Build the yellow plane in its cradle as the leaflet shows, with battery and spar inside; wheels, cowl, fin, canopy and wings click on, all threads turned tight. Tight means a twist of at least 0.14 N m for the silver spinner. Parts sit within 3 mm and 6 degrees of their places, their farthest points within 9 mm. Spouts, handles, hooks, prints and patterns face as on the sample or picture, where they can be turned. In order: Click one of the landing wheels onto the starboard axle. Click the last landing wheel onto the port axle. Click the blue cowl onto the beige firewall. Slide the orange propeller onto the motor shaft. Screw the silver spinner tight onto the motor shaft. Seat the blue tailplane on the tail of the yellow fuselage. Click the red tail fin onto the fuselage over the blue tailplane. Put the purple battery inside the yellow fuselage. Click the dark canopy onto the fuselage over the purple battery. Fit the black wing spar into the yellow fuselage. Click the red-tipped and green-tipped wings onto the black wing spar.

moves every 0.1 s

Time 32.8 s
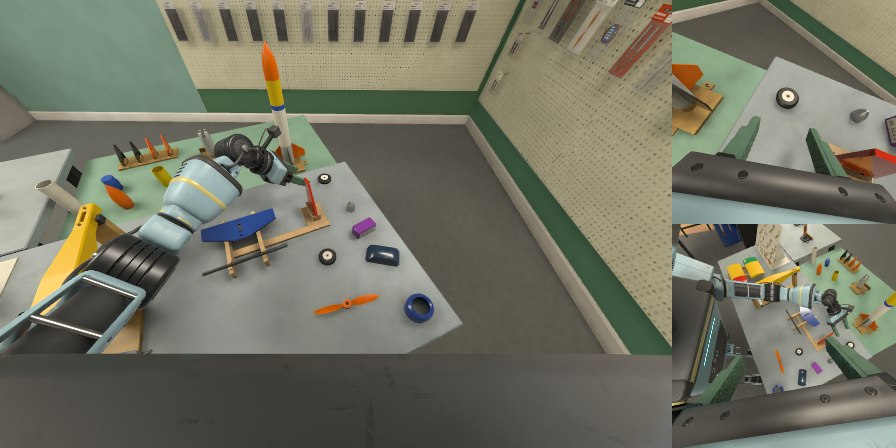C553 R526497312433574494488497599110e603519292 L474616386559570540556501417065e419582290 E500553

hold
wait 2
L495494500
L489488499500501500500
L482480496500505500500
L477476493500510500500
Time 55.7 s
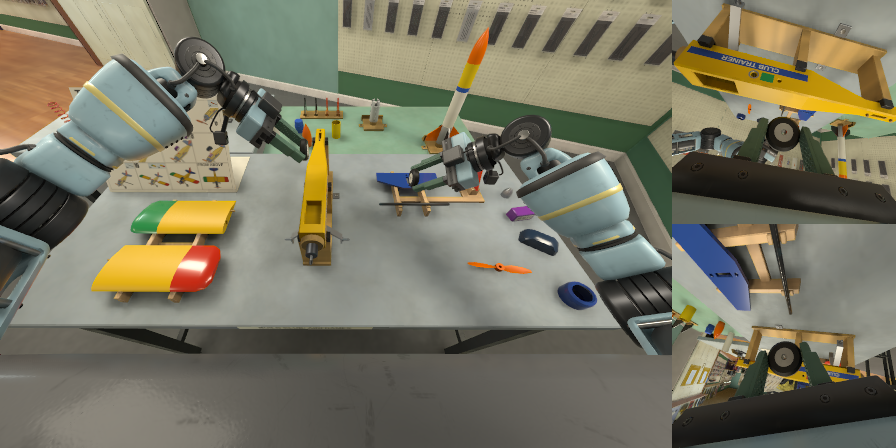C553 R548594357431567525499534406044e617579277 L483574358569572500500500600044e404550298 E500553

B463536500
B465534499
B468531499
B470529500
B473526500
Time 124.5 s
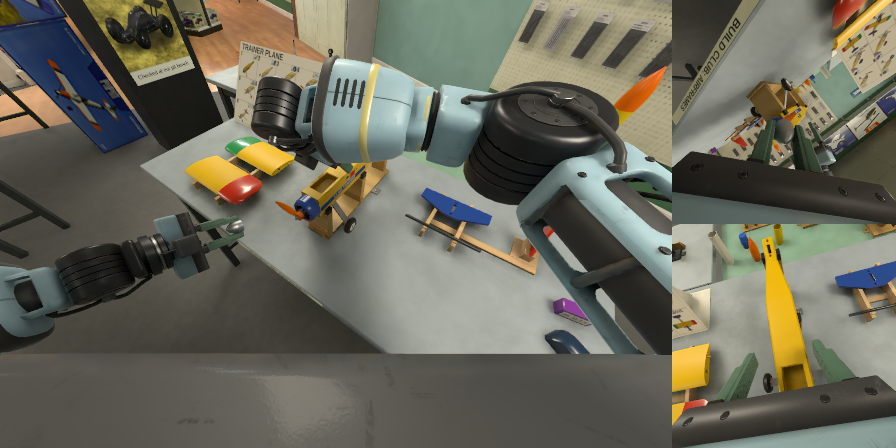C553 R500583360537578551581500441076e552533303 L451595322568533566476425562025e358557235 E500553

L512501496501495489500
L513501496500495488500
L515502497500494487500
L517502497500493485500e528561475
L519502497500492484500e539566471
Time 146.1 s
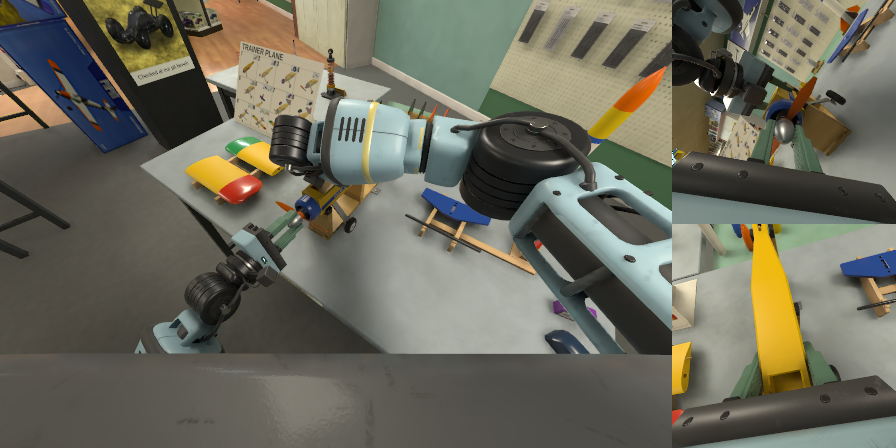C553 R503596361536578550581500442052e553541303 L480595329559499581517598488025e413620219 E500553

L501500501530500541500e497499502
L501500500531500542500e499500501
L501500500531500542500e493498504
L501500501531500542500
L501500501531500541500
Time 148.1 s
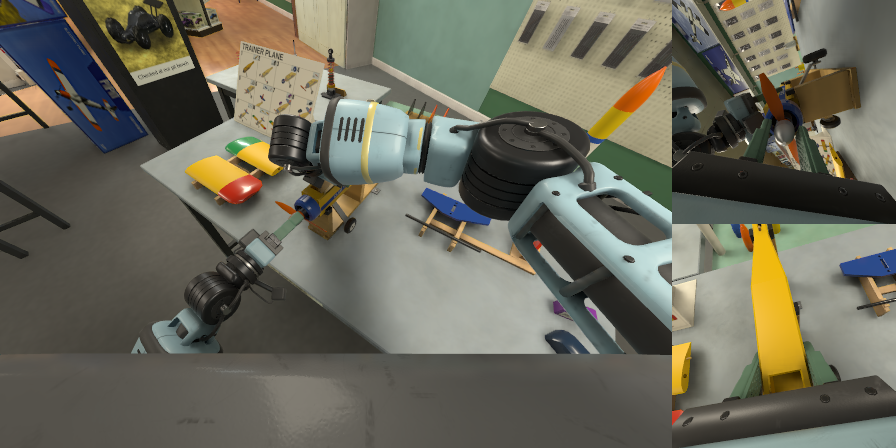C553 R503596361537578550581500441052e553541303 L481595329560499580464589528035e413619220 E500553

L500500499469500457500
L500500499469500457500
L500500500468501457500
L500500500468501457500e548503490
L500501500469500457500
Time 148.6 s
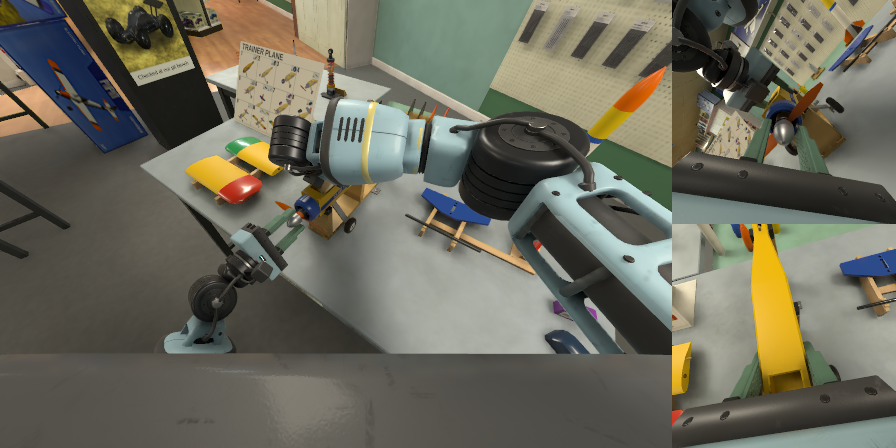C553 R503596361537578550581500441052e553541303 L480595329560499580542585469035e435623213 E500553

L501501500469500457500e539499494
L500500500469500459500e520499498
L500500500470500460500e505500500
L500500500470500459500e499500500
L500500500469501458500e498500500
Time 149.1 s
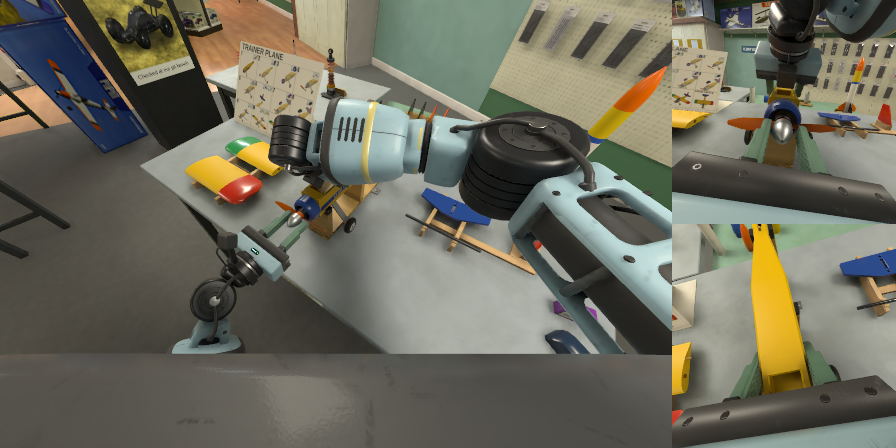C553 R503596361537578550581500441052e553541303 L481595329559499580580503441035e446622212 E500553

L500500500469501458500e501500500
L500500500469500459500e500500500
L500500500470500459500e500500500
L500500500470500459500e497500500
L500500500470500459500e498500500
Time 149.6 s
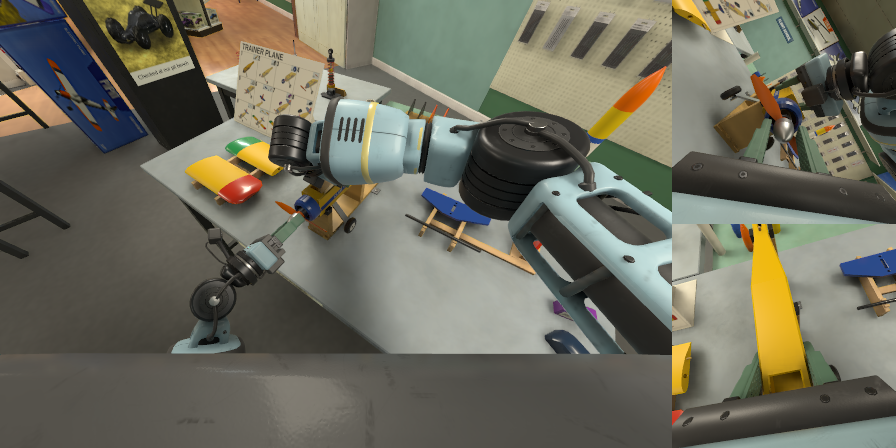C553 R503596361537578550581500441052e553541303 L481595329560499580546418465035e445623212 E500553

L500499500470500458500e503500500
L500500500470501459500e500500500
L500500500475501467500e501500500
L500500500487500483500
hold
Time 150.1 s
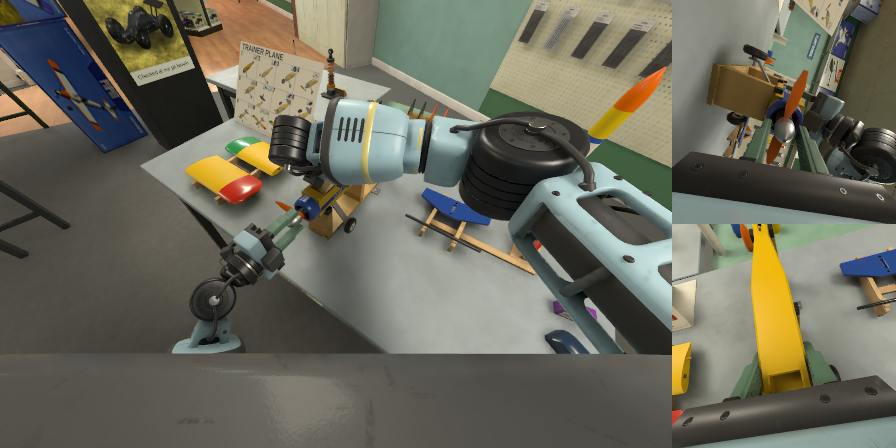C553 R503596361537578550581500441052e553541303 L481595329560499580487401509035e447622212 E500553

L500500500
L500500500500500500465
hold
hold
hold
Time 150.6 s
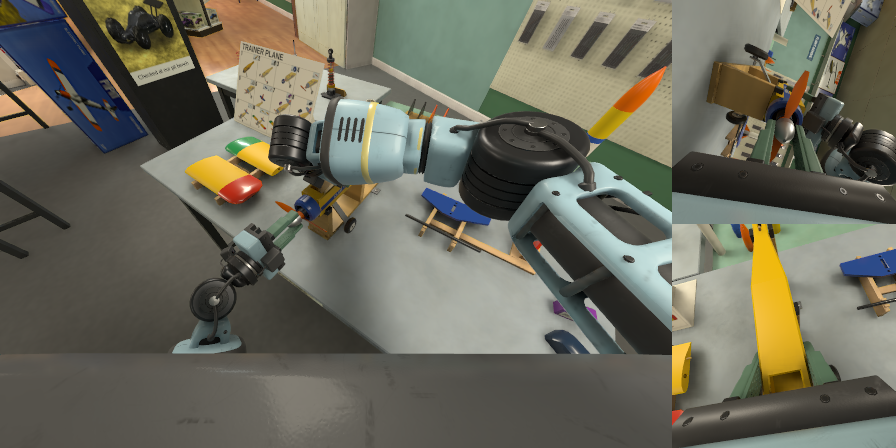C553 R503596361537578550581500441052e553541303 L481595329559499580486401509025e447622212 E500553

hold
hold
L500501500506500509500
L500500500519500526500
L500500501529500539500e455502506
L499500501532500544500
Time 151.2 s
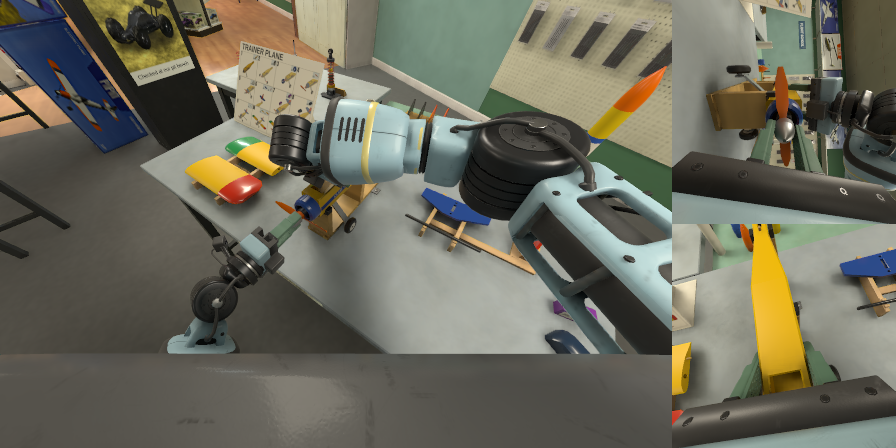C553 R503596361537578550581500441052e553541303 L481595329560499580528407478025e436623213 E500553

L499499501532499544500
L500499501532499543500e458494512
L500499501532499543500
L500499500532500543500e471493511
L500499500532500543500e484496507
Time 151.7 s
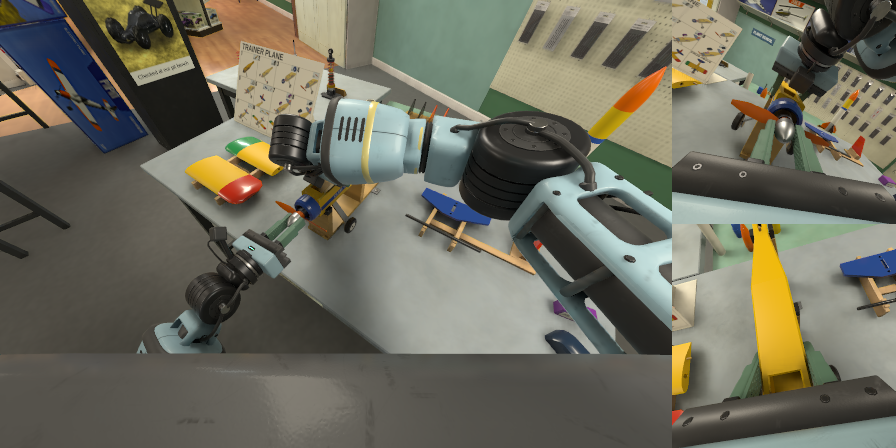C553 R503596361537578550581500441052e553541303 L481596329560499580577473442025e415620219 E500553

L501499500532499543500e493498504
L501499500532499543500e497499502
L500499500532500543500e501500500
L500499501532500543500e502500500
L501499500533500543500e501500500
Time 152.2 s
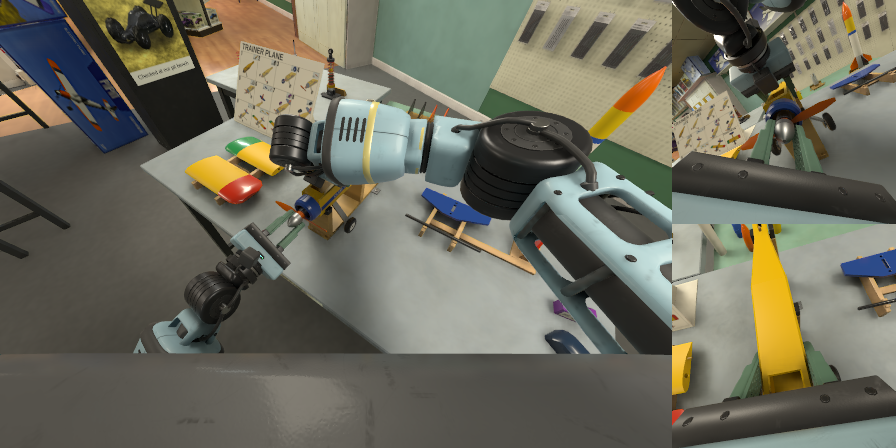C553 R503596361536578551581501442052e554541303 L480595329560499580554575461026e413619220 E500553

L501500500527500536500e500500500
L500501500514500519500
L500501501504500506500
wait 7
L500501500
R499500498 L500502500
hold
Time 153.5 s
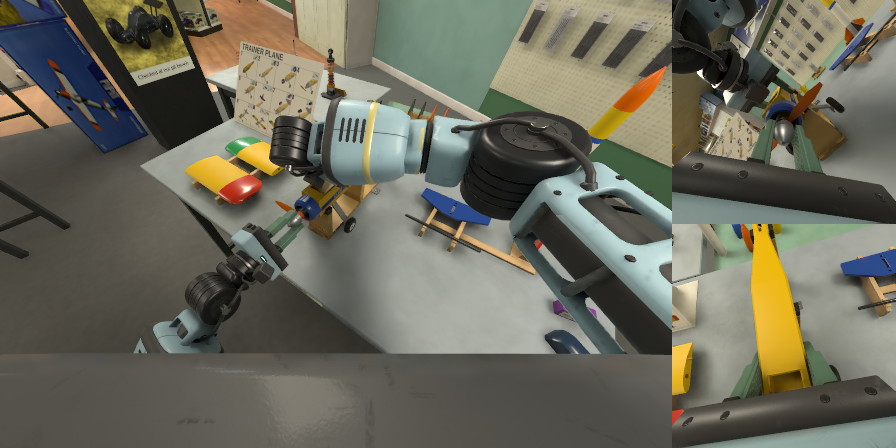C553 R503596361536578551581501442052e553541303 L481595329560498580534591476025e412619220 E500553

R499500498499500499520 L500502500501500502514
hold
L500501500500499501500
R501500501
L500500500500500500500
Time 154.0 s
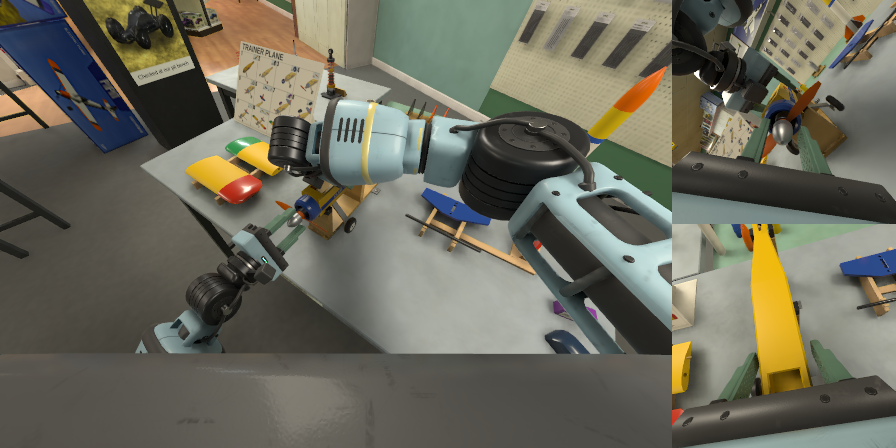C553 R502596360537578550581500442072e553541303 L481596329559499581533592477039e413619219 E500553

hold
R500499500 L499500499
R498493498 L495500494
R497485496500500500516 L491500488
R495475493 L489499484
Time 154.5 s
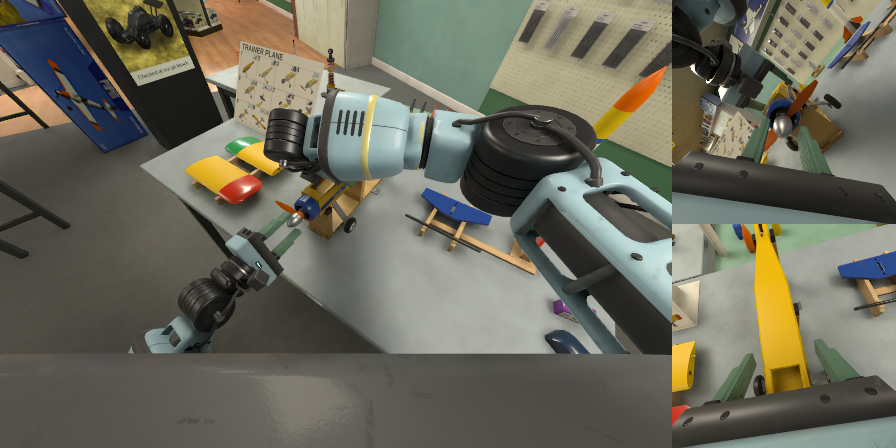C553 R502593359536578550581500442082e553539303 L479596326559499580533592477039e410618217 E500553

R495467491 L487496484
R501467492500499500500 L485490488497498498500
R511472494500496500500 L483486495495495496500
R526480498500492500500 L480486505492492494500
R537488503500487500500 L476488513490491492500
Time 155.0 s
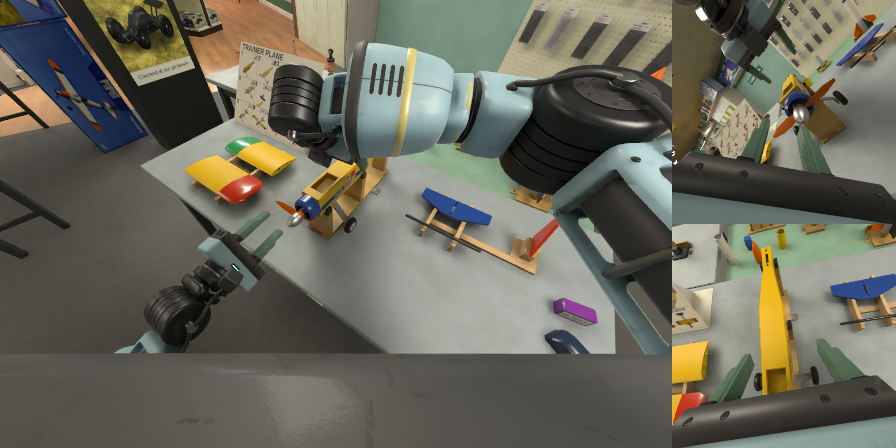C553 R508577356532578554586500449088e562530304 L468590323552503585541586472039e412618210 E500553

R541495506500484500500 L473489520489490491500
R540500506501482501500 L471489524488489490500
R539503506501482500500 L471487524488489490500
R539505505500482500500e554500484 L472487522489489491500
R539506505500482500500 L474487518490490492500
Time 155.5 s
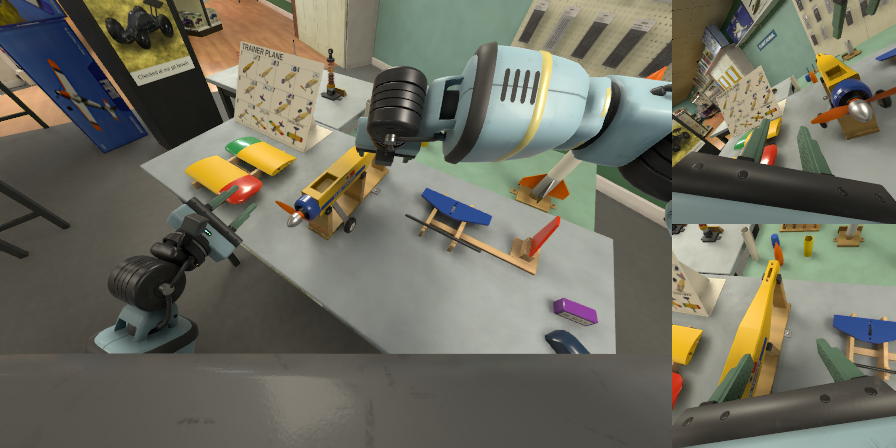C553 R528578359514578561598500478088e593529298 L454583334538513592560572465039e425622222 E500553

R539506504501482500500 L478487514492492494500
R539507504501481500500 L483488510496495497500
R538508504500481500500 L487490506
R538509503500482500500e540505470 L492494503
R538508502501482499500 L497498501500500500500
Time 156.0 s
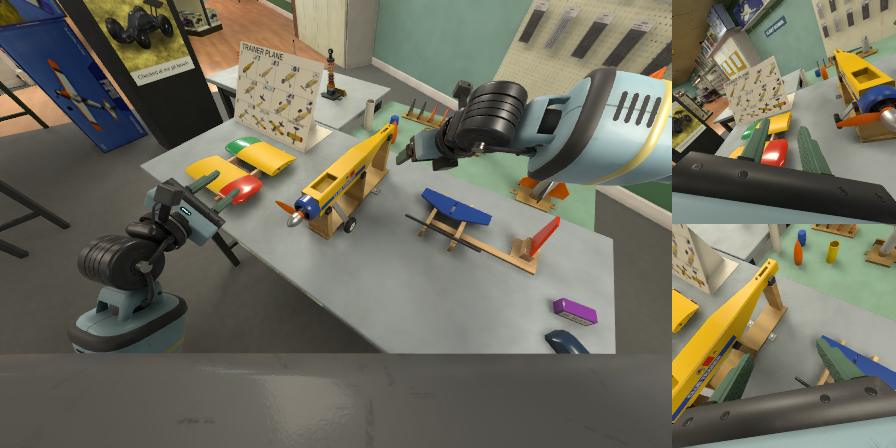C553 R551582361489578562599501517088e619533284 L445578339531518593567565465039e425622232 E500553

R539509501501481499500
R539511500500481500500 L501501500
R537511499499482500500
R537511498500481500500
R537511497501481500500
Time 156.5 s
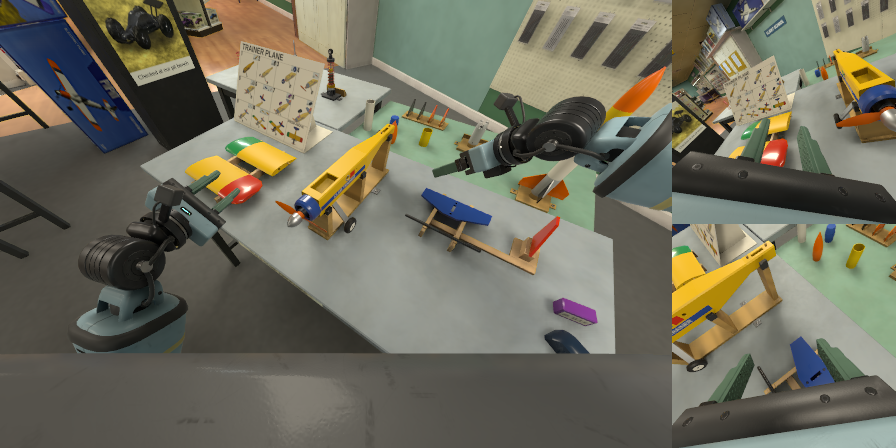C553 R570587361469577556588501547088e633538268 L445578339531518593567565465039e425622232 E500553

R538513495501481499500
R536514492500481499500
R535516490500481500500
R529521488501483500500
R522527488501485500500
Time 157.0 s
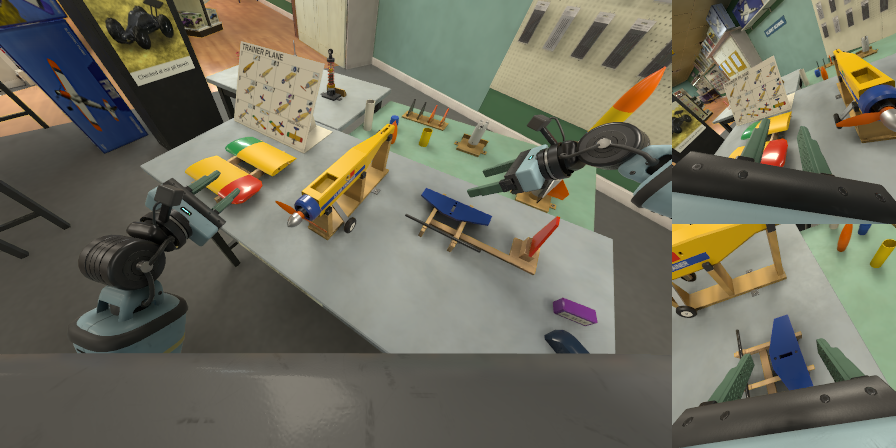C553 R589596356453577543568500574088e638543259 L445578339531518593567565465039e425622232 E500553

R511533492500489500500
R501536496500494500500e496510507
R496529500500497499500
R496520502
R498510501500500500500
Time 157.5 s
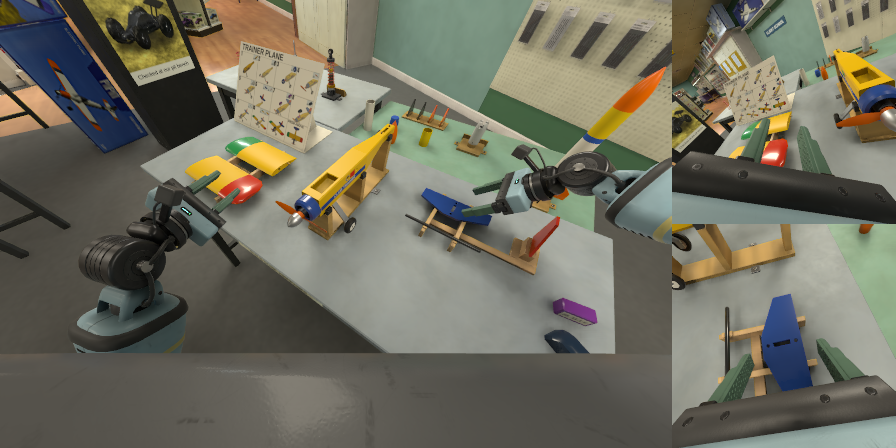C553 R591612354448577538559500581088e637549261 L445578339531518593567565465039e425622232 E500553

hold
R500500500
hold
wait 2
R498505499
R496511498
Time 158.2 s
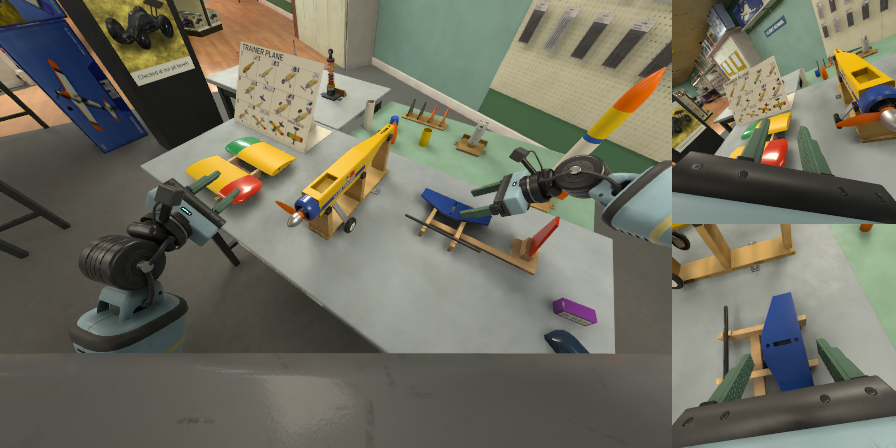C553 R591614354448577538559500581088e637549261 L445578339531518593567565465039e425622232 E500553

R495516499
R495518502
R495517503
R497512503
hold
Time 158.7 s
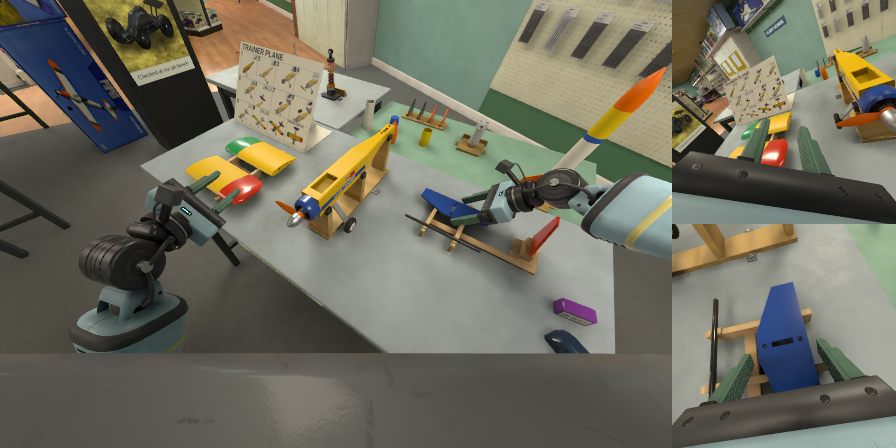C553 R588622355448577538559500581088e635553264 L445578339531518593567565465039e425622232 E500553

R500501500
R500500500500500500460
R500500500500500500460
R500500500500500500460
R501500500500500500490
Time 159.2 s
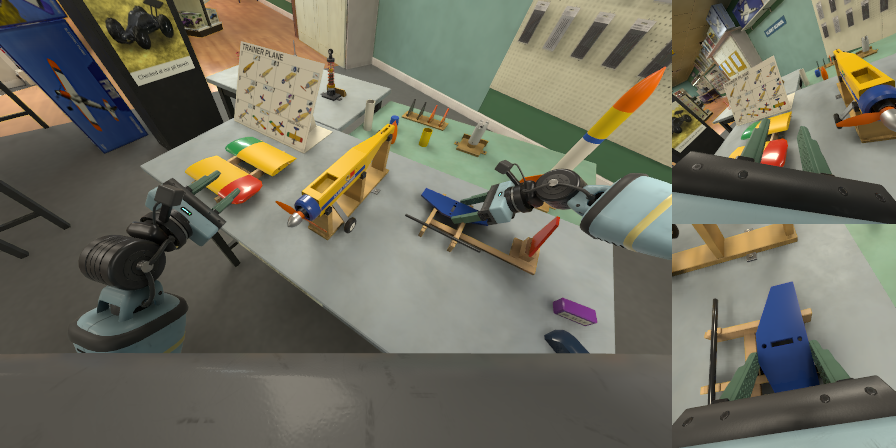C553 R588622355448577538559500581069e634553264 L445578339531518593567565465039e425622232 E500553

R501500500500500500490
R500500500500500500490
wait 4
R500493500
R500484500
R497473500500499500500
